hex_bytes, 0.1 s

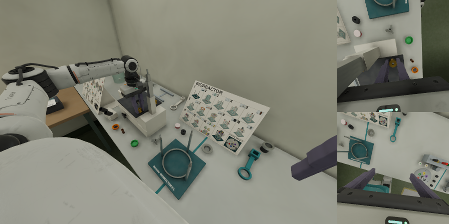R 287 209 36, 0 100 0, 81 0 -59, 128. L -168 429 495, 0 100 -1, -73 -1 -69, 26. Base. Head 36 42. Camera 1369, 0 67 74, 100 0 0

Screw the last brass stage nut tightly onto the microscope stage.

8008008008008008000008087FA8017FB8047B7ADD800800800800800
